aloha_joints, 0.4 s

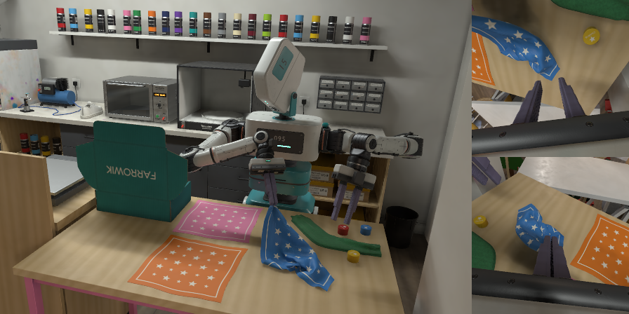R joints 77 19 -69 124 -139 93 66, 477 43 177, 68 34 -65, 44 -90 0, 2. L joints 110 60 -95 101 -85 77 -118, 543 276 182, 38 -17 -91, -28 91 -29, 34. Torso joints 319. Base. Camera 1704 224 747, -92 -24 -32, -27 96 4
[1.918, 1.055, -1.656, 1.769, -1.489, 1.335, -2.062, 0.27, 1.340, 0.325, -1.208, 2.160, -2.427, 1.632, 1.145, 0.01, 0.319, 0.000, 0.000, 0.000]

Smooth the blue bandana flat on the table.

[1.918, 1.055, -1.656, 1.769, -1.489, 1.335, -2.063, 0.27, 1.391, 0.324, -1.158, 2.089, -2.427, 1.565, 1.074, 0.00, 0.319, 0.000, 0.000, 0.000]
